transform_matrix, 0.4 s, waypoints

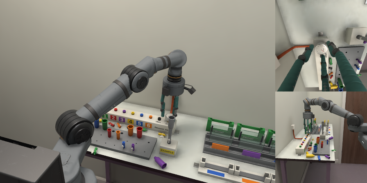R 644 -232 914, 0 0 -100, -77 -64 0, 56. Base. Camera -390 -394 1641, 82 27 -50, 32 -95 2
matrix: 0.640 -0.769 0.002 0.644 -0.769 -0.640 0.005 -0.232 -0.002 -0.005 -1.000 0.914; gripper: 0.056
base: 0.000 0.000 0.000

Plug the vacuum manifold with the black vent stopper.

matrix: 0.728 -0.685 0.003 0.633 -0.685 -0.728 0.005 -0.200 -0.002 -0.006 -1.000 0.944; gripper: 0.009
